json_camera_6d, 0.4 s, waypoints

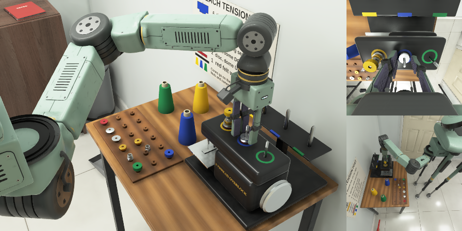R 173 38 856, 3 81 59, 51 50 -70, 34. Base. Camera 715, -3 -80 -59
{"arm": {"position": [0.173, 0.038, 0.856], "rotation": [0.862, -0.322, 0.392, 0.506, 0.497, -0.705], "gripper": 0.034}, "base": [0.000, 0.000, 0.000]}

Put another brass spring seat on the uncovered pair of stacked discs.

{"arm": {"position": [0.173, 0.034, 0.853], "rotation": [0.858, -0.326, 0.398, 0.513, 0.494, -0.701], "gripper": 0.036}, "base": [0.000, 0.000, 0.000]}
